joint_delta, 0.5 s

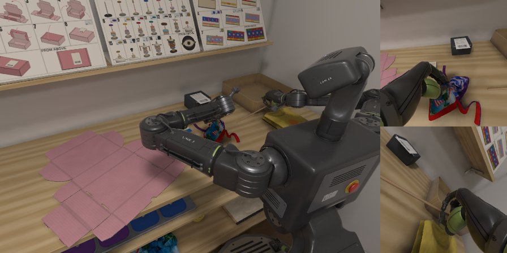R joints 87 67 -96 122 20 -61 68, 547 -289 849, 45 -21 -87, 89 12 44, 0, tips 20 36 107, 21 52 108, 7 45 63, -10 42 56, -22 41 51. L joints 89 36 -88 119 46 -81 121, 504 50 861, 20 -43 -88, -91 -42 0, 0, tips 16 -41 124, 24 -51 125, 6 -50 124, -10 -43 56, -22 -42 51. Torso joints 263. Base. Camera -291 546 1466, 75 -34 -57, -40 -91 2

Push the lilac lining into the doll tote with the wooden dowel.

R502503503499524492500500t501507497i499492495m500500500r500500500l500500500 L433564553473460725472501t506460475i494522488m499518488r499500500l501501501
